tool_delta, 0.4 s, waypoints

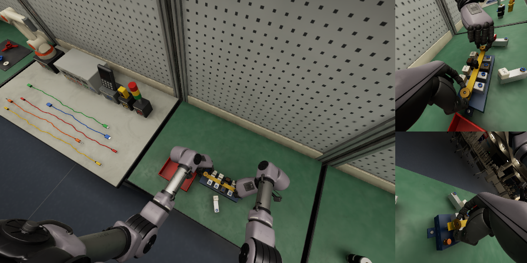R 206 898 118, -10 98 15, -94 -4 -35, 12, tips 14 27 124, 22 66 125, 5 44 65, -12 41 58, -27 39 53. L 38 896 207, 2 97 -24, -96 -5 -28, 13, tips 14 -28 124, 22 -67 125, 5 -43 67, -11 -40 60, -27 -37 54. Base. Camera 1806, 0 90 44, 100 0 0

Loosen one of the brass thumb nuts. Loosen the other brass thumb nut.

R501498499512522601503t500497500i500500500m500500505r500499505l500499504 L503497501493474601499t500501500i500501499m500500500r500500500l500500500 B500500500
